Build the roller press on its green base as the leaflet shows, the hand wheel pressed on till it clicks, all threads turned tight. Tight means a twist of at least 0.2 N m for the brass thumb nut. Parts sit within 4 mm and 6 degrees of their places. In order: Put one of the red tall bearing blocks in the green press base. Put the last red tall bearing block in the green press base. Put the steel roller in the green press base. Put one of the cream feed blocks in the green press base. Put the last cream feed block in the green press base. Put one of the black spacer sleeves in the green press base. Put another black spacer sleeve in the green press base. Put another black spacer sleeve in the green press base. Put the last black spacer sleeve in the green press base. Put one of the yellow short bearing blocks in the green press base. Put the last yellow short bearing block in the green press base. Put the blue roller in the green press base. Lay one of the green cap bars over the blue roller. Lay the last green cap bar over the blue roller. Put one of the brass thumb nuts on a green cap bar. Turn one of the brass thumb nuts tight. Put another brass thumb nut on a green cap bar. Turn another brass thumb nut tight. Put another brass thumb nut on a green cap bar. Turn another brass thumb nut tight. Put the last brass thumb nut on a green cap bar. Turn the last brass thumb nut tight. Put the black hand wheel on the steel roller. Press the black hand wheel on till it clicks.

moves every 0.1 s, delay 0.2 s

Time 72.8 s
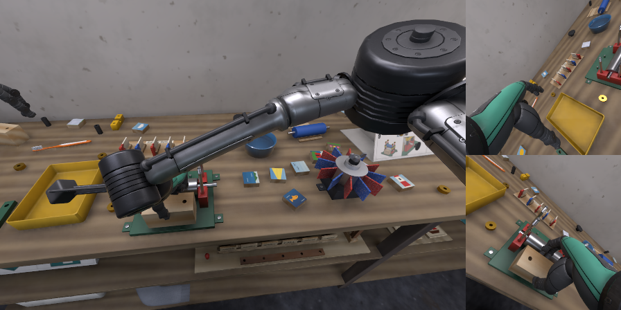C542 R467589313502600501488499599044t515516624i524575625m506575625r490543556l478542551e549515305 L388547329500600500468500405096t515512623i523394624m506394625r490460566l479461560e374529229 E493536

hold
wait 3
Rt501514498i499494499m500493498 L496498507500499501500t500495501i500509501m500506500
Rt501500500i500499500m500499500 L491497515501498502500t500489501i500514501m500511500
Rt500499500i500501500m500501500 L484495527501497504500t500488501i501514500m500512500
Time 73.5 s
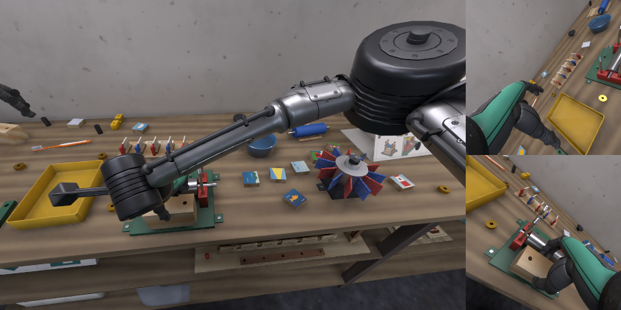C542 R467590313502600501488499599044t515516624i524575625m506575625r490543556l478542551e549515305 L388547329500600500468500405096t515512623i523394624m506394625r490460566l479461560e374529229 E493536

R500498500t500499500i500502500m500502500 L478493536502496506500t500487500i501504500m500512500
R500490500t500499500i500502500m500502500 L476492541502496507500t500495500i500504500m500505500
R501478500t500498500i500503500m500502500 L477492539502496507500t500495500m500505500
R501464500t500494500i500506500m500506500r500499502l500499503 L482494529501497505500t500492500i500506500l500500499
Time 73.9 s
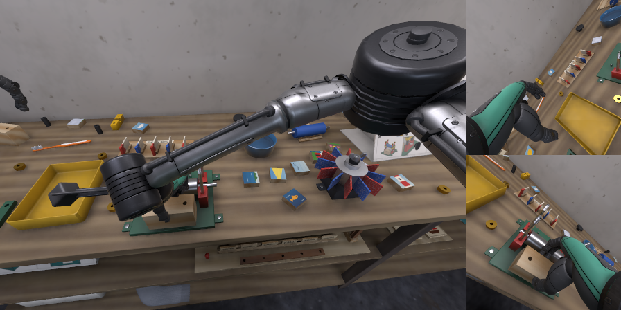C542 R467590313502600501488499599048t515514624i524577625m506577626r490543556l478542551e549515305 L383545337496600501471500404078t515501624i524410625m506405625r490460566l479461560e376531240 E493536

R501452500t500496500r500498506 L488496519501498504500t500498500i500501500l500501500
R503442500l501498506e510475493 L493497509l500501500
R508438502500499500500r500499503l501499503e517471491 Ll500500501
R523444508500497500500r500500502 L500499500l500499500
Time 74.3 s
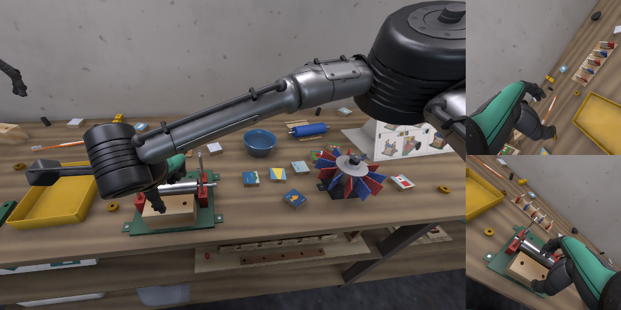C542 R467576313502600501488499599058t515509624i524583625m506582626r490541559l478541553e551510304 L374542351488599502476499403064t515492624i524414625m506412625r490460566l479461559e381530253 E493536

R539455515500494500500t500501500i499500500r500500502l500500502 L501499500
R553472521499493500500
R560484524499492500500r500500502e569508487
R563492525500492500500r500500502l501500502e570511480
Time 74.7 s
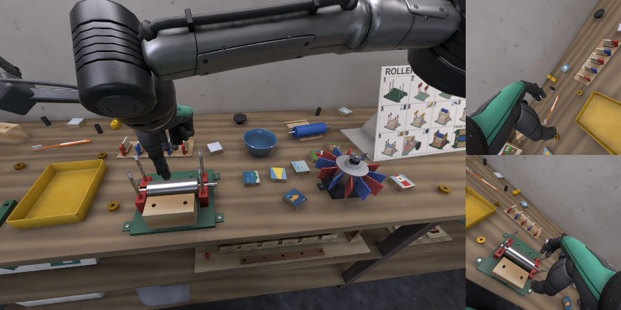C542 R473556315502600501486499599060t515509624i524584625m506584626r490541562l478540556e565501301 L373542352488599503476500403067t515494624i524412625m506412625r490460566l478461560e382529254 E493536

R563492524500492500500r500500502
R563493523500492500500
R563493524500491500500
R563492525500491500500
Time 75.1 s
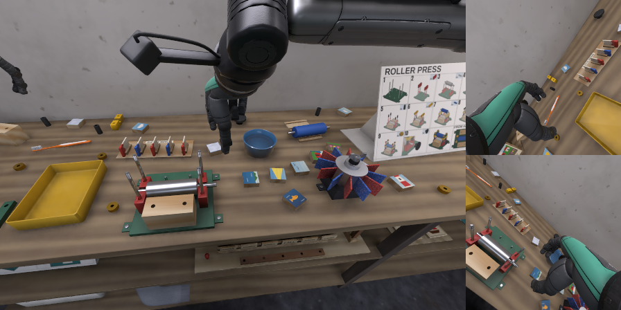C542 R500549326501600501473500596059t515510624i523584625m506584626r490541565l479539559e592506293 L373542352487599503476500403067t515494624i524412625m506412625r490460566l478461560e381529254 E493536

R563492525499492500500e538517465
R563492524500492500500e532515465
R562492524500492500500e526514468
R561493523500492500500e519513474
